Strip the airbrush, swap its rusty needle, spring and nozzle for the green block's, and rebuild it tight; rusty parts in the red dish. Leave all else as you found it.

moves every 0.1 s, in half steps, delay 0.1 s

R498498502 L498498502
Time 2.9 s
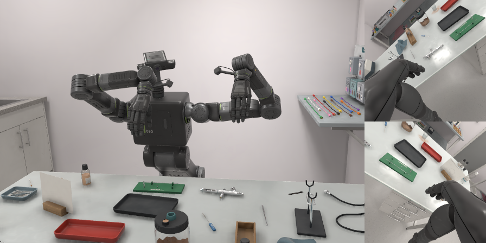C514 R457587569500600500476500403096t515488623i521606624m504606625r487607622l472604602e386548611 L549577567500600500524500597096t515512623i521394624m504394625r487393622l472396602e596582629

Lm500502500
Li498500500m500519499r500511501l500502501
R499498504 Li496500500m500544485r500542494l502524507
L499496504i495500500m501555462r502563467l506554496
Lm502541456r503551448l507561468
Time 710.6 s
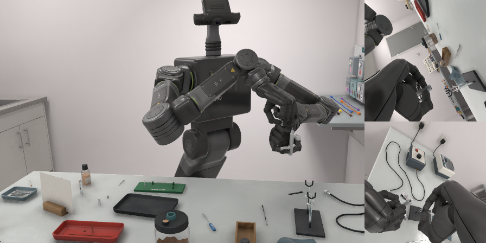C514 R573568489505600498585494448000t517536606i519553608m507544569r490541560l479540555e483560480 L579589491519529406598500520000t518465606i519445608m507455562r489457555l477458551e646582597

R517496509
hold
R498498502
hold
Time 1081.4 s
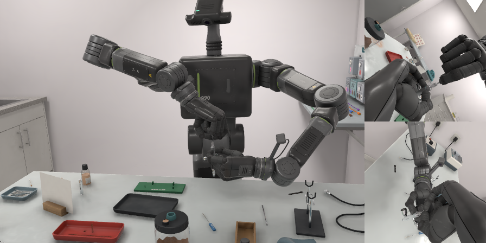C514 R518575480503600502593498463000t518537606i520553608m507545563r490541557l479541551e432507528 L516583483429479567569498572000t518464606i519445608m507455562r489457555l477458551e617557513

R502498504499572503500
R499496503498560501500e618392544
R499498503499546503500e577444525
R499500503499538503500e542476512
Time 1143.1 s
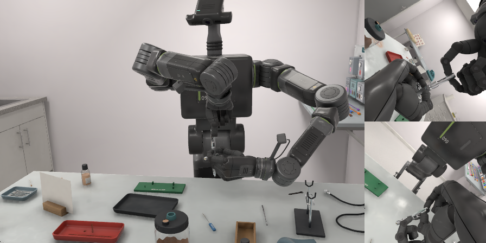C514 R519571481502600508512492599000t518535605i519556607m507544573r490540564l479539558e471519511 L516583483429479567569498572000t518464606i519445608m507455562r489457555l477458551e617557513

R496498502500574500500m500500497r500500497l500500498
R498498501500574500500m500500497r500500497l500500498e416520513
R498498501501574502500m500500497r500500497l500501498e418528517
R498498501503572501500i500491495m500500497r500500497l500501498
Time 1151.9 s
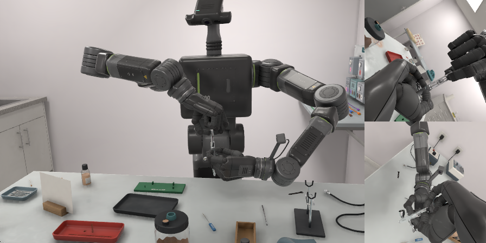C514 R518571480509600502596492475000t517535606i520556608m506545563r490541557l478541551e427515527 L516583483429479567569498572000t519464606i519445608m507455562r489457555l477458551e617557513

R501498502503568503500
R502498504501564502500
R502498504501560502500
R500498504503556503500e583414529
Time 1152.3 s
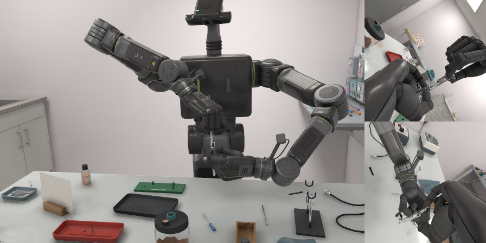C514 R518571480508600499573494432001t517535606i520556608m506545563r490542556l478542551e435494534 L516583483429479567569498572000t519464606i519445608m507455562r489457555l477458551e617557513

R497498503503556503500e557456514
R497498503503564501500e526492495
R496498502501570502500e512516477
R498498501501574502500e516526467
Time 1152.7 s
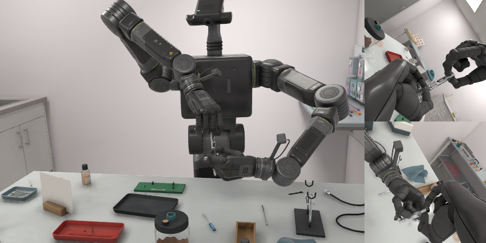C514 R517571480505600499540497408001t517535606i520556608m506545563r490542556l478542551e447483538 L516583483429478567569498572000t519464606i519445608m507455562r489457555l477458551e616557513

R499498503503574503500e533520466
R500498504503574503500
R501498506502572504500e565498478
R502498505502562504500e547516473
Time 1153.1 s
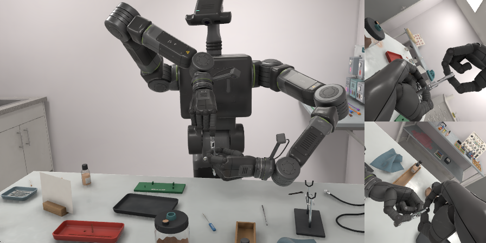C514 R517571480503600498489499401001t517535606i520556608m506545563r490542556l478542551e453486532 L516583482429479567569498572000t519464606i519445608m507455562r489457555l477458551e616556513

R500498504501550502500e525532467
R496498502501528502500
R496498502500510500500
R499498503500502500500t503508496r500501499
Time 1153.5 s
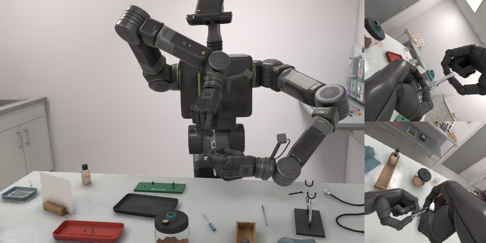C514 R517571481500600498455499411001t517535606i520556608m506545563r490542556l478542551e460489527 L516583483429479567569498572000t519464606i519445608m507455562r489457555l477458551e617556513

R499498503
hold
Rt501507497i500493496
Rt501504498i500495497
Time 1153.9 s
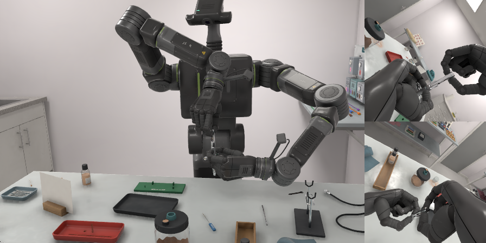C514 R517571481500600498454499411001t518535606i520556608m506545563r490543556l478542551e460489527 L516583483429479567569498572000t519464606i519445608m507455562r489457555l477458551e617556513

R498498501t501503499i500496498
R498498501r500500501
R498498501m500500501
Lt501481489
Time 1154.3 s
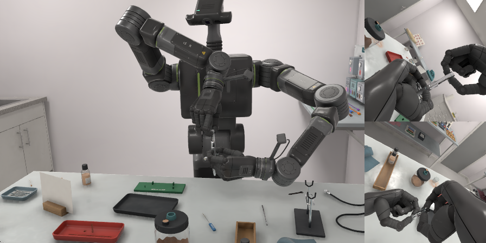C514 R517571480500600498454499411001t518534606i519556608m506545563r490543556l478542551e460489527 L516583483429479567569498572000t519464606i519445608m507455562r489457555l477458551e617557513

hold
hold
R499498503501498502500t500502499i500498499e495510493
R499498503499494503500t500501500i500499500e489518490
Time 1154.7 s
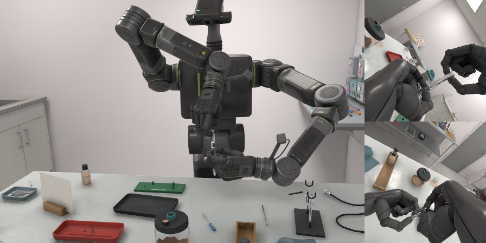C514 R517571480500600498454499411001t518534607i519556608m506545564r490543556l478542551e460489527 L516583483429478567569498572000t518464606i519445608m507455562r489457555l477458551e617557513

R498498501498482501500t500499500i500501500e472522491
R498498501498466501500t500498500i500502500
R498498501499442498500t500497500i500503499
R498500501498422496500t500497501i500503500
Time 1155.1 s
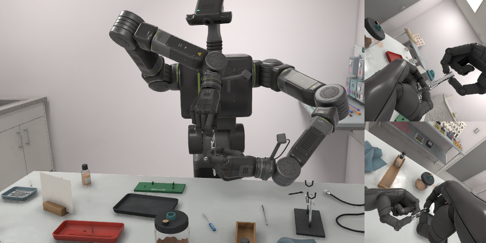C514 R517571480499600498471498404004t518532607i519558608m506545564r490543556l478542551e455493525 L516583483429479567569498572000t518464606i519445608m507455562r489457555l477458551e617556513

R498500501498406496500t500496501i500503500e404536521
R500498500498400496500t500497499
R501496502498408496500t500499499i499503500m500500501r500499501l500499501
R503496501498416495500t499502499m500499505r500498504l500498504e442540512
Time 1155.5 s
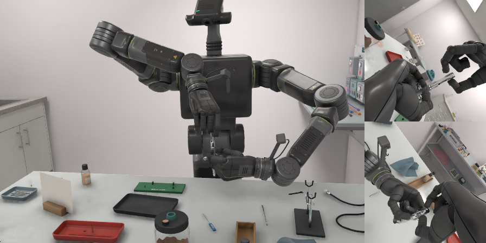C514 R517571480503600498535497406010t518528607i518561608m506545564r490543557l478542551e437499529 L516583483429479567569498572000t518464606i519445608m507455562r489457555l477458551e617557513

R504498500498424495500m500498507r500499504l500499503
R504498498498428496500m500499507r500499503l501499505e464562494
R503498501498428496500t500501500m500500505r500499505l501499504e470598481
R503498501498426496500m500500502l501499504e480616474
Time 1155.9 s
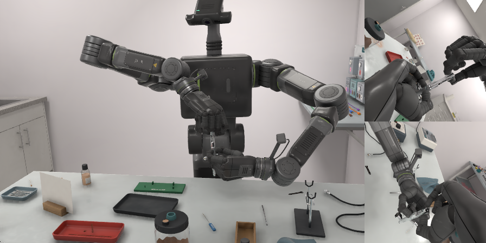C514 R518571479506600500578495438008t518530606i518563608m506543571r490541561l478540556e428509530 L516583483429479567569498572000t518464606i519445608m507455562r489457555l477458551e617556513

R501498502498418496500m500500502r500500504l500500502e504620465
R502500504499410498500l500500501
R503498503497404497500l500500501
R506498504496396495500m500501501
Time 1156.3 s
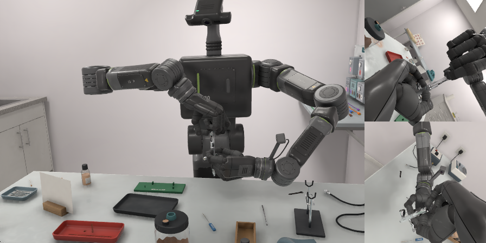C514 R518571479507600504599493492007t518531606i518563608m506543573r490540565l479539559e427531524 L516583483429479567569498572000t518464606i519445608m507455562r489457555l477458551e617557513

R505498507498392495500
R505498507498390496500e606508453
R502498505497392497500e613486459
R502498505495394498500
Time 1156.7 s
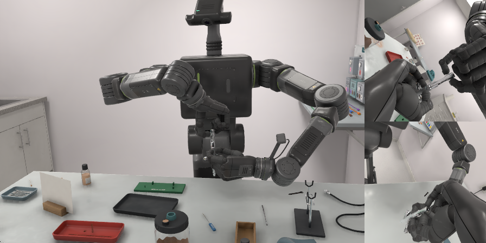C514 R519571480507599508577489563008t518531606i518563608m506544574r490540566l479539560e444538514 L516583483429479567569498572000t518464606i519445608m507455562r489457555l477458551e617557513

R501496506497410499500
R501498506498430501500e582474488 Le497502497
R500498504496442502500e565442498
R498498505496446500500e563414505
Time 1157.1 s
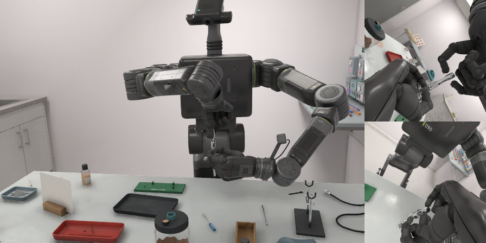C514 R519571481504599510528489595008t518531606i518563608m506544574r490540566l479539560e464534509 L516583483429479567569498572000t518464606i519445608m507455562r489457555l477458551e617556513

R497496503497446499500e572410514
R497496503499448498500e581418521
R496496502499462498500e565444519
R496498502498482501500
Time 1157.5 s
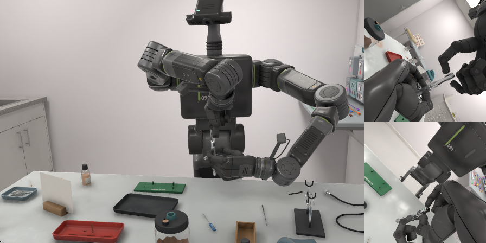C514 R519571481502599510491490599008t518531606i518563608m506544574r490540566l479539560e478517512 L516583483429479567569498572000t518464606i519445608m507455562r489457555l477458551e617556513

hold
R495500502
hold
hold
